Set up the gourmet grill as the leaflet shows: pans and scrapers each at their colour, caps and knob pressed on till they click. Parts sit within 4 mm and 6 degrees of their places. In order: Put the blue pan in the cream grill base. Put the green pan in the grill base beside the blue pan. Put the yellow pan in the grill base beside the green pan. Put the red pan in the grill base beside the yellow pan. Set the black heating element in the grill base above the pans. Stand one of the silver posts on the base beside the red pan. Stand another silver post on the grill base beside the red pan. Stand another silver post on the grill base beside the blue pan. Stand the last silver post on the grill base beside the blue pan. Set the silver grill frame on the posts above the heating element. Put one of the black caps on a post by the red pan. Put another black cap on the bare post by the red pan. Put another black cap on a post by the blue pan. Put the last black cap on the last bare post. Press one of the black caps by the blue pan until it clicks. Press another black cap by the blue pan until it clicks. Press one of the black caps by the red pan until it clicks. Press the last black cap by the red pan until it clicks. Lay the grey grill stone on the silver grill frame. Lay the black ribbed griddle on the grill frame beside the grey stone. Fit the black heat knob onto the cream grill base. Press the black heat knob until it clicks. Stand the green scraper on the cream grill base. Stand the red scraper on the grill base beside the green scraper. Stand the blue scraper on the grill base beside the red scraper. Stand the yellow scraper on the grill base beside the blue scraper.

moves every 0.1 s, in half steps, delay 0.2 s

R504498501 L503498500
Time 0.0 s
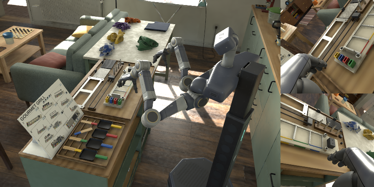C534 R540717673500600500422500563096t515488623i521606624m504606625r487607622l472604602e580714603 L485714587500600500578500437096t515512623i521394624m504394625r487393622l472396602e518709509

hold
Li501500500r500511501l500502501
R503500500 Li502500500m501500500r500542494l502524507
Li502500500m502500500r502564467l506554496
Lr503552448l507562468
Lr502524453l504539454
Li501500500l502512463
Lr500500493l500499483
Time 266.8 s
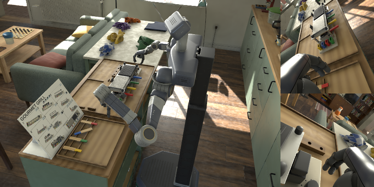C534 R497752744482598503413483547042t515518624i524575625m506575625r490541566l479540560e602698703 L460720536501600500500500400066t515494625i524412626m506413625r490460566l479461559e511709475

Rt552549477i502550486m500554495r496526548l496507530
Rt537564460i502554474m499560486r493578546l486541544
Rt498565454i501533480m498548480r493598517l478575524
Rt486542468i500515488r496576488l483574496
Rt490517486i500505495m499511491l494537489
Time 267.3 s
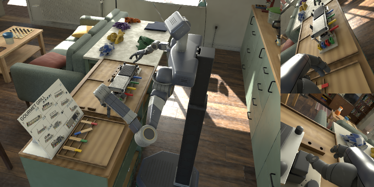C534 R497752744482598503413483547039t571584589i526636604m505639615r484607620l464575605e602698703 L460720536501600500500500400066t515494625i524412626m506413625r490460566l479461559e511709475

Rt498501500i497493507m499499500r500510491l500511492
Rt500485509i491463524m499457518r501482511l501494505
Rt490472513i491429527m500411502r504429513l507464512
Rt477459508i495422515m502406466r507404480l516430494
Rt468457497i499443501m503441453r506424454l517433466
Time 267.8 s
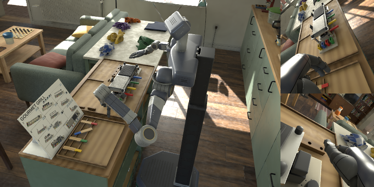C534 R497752744482598503413483547000t555590585i518606624m503603626r484615617l460605599e602698703 L460720536501600500500500400066t515494625i524412626m506413625r490460566l479461559e511709475

Rt475469494r504469453l506460460
Rt486484495i500490497r501495477l505490472
Rt494494498i500497499m500499494r500500492l504500490
R500502500t498498499r500500497l501501495
R500518500502500501500t498498499i500501500
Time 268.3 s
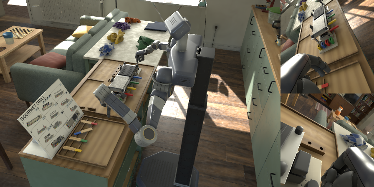C534 R497752744482598503413483547000t524546582i517549625m506544578r490540568l477538562e602698703 L460720536501600500500500400066t515494625i524412626m506413625r490460566l479461559e511709475

R501534498t498498498i500499500l500500499
R503540500t498499499
R503538500i500498500
R502532497i500499500
R502524497
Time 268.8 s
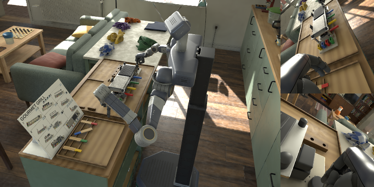C534 R497760744482598503413483547000t521544580i517548625m506543575r490540566l477539559e601703702 L460720536501600500500500400066t515494625i524412626m506413625r490460566l479461559e511709475

R505522496e498504499
R506530495
R506536495i500501500
R506544495
R506548495
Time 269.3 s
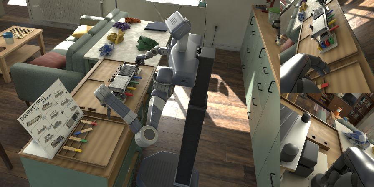C534 R497762744479598505414479547000t521544580i517548625m506543575r490540566l477539559e601704701 L460720535500600500500500400066t515494625i524412626m506413625r490460566l479461559e511709475

R506552495i500502501
Ri499503501
Ri500502501
R505552496i500499500
Ri500501500
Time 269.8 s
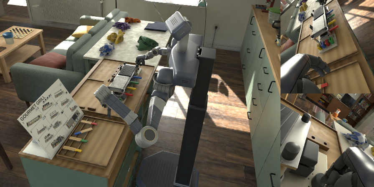C534 R498762743478597506414478547000t521544580i517549625m506543575r490540566l477539559e602705701 L461720534500600500500500400066t515494625i524412626m506413625r490460566l479461559e511709475

R504548498i500499500
R501530498
R499508502i500500501
R496486502497500493500i500498499
R497470500i500498499
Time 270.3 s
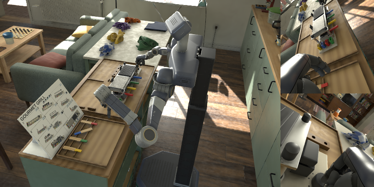C534 R497762744480598504414481547000t521544580i517549625m506543575r490540566l477539559e601705701 L460720535500600500500500400066t515494625i524412626m506413625r490460566l479461559e511709475

R500470500
hold
R502494497
hold
hold
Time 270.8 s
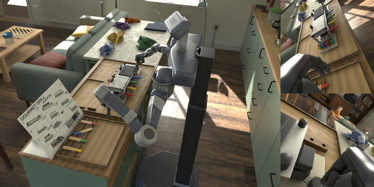C534 R497757744482598504413482547000t521544580i518545624m506543575r490540566l477539559e601702702 L460720535501600500500500400066t515494625i524412626m506413625r490460566l479461559e511708475

Lt500502500i499497500m500505499
R503500500 Lt500507500i496491500m499522490
Lt500514500i493486499m499537472
Lt501516499i493486498m500536459
Li495491498m501521461
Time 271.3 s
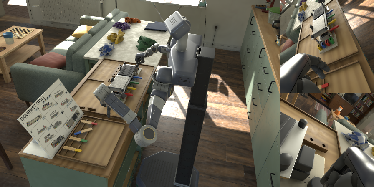C534 R497757744482598504413482547000t521544580i518545624m506543575r490540566l477539559e602702702 L460720536501600500500500400067t515501625i520403626m505435614r490460566l479461559e511708475

hold
Lt500502499
Lm500500497
R501494498e499490504 L501496498t499492501i500504501
R501476498 L501478498t500483502i500511502e497474490
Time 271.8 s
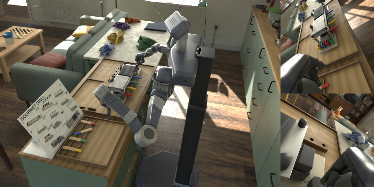C534 R497757744482598504413482547000t521544580i518545624m506543575r490540566l477539559e602702702 L460720536501600500500500400071t515512623i515394624m506456575r490460566l479461559e511709475

R501452498 L497466498501502506500t500483501i500512501e499456484
R502430494500496500500 L481490492504504515500t500487500i500513500e509484491
R503420485500492500500 L469526485505508524500t500489500i500511500
R500428466501482498500 L463548483505510531500t500485500i500512500
R499448447502472497500 L460558484507510532500t500485500i500513500
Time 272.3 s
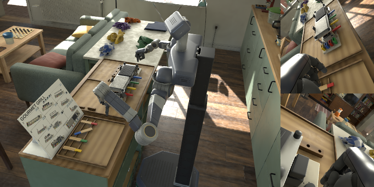C534 R497743743482598504412482544000t521544580i518545623m506543575r490540566l477539559e603694703 L455718534490600502497502400043t515492624i515412625m506456575r490460566l479461559e512706474

R499470440502466497500e506478499 L459560485507510532500i500512500
R498486437501466496500e502458504 L459558485505508534500t500498500i500510500
R498492434501464496500e502460504 L460558484505508534500t500499500i500505500
R499494433502464497500e499486502 L460560484507510532500t500501500i500502500
R498494434502464497500e499502502 L460560484507510532500t500495499i500506499m500500499r500500499l500500499
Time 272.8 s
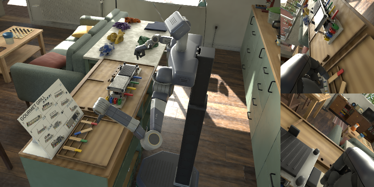C534 R496735726485599501402485515000t521544580i518545623m506543575r490540566l477539559e605685704 L442734530461592510487506401021t515478624i515428625m506456574r490460566l479461559e520722480

R498494434501464496500 L460560484507510532500t500499500i500502500r499500500l500500501
R498492434501464496500 L460560484505510534500t500494499i500507499m500500499r500500499l500500499
R498494434502464497500 L459562485505510534500t500501500i500499500m500500501r500500501l500500501
R498494434502464497500e482498512 L459560485505510531500
R498492434502464494500 L463558486505508528500
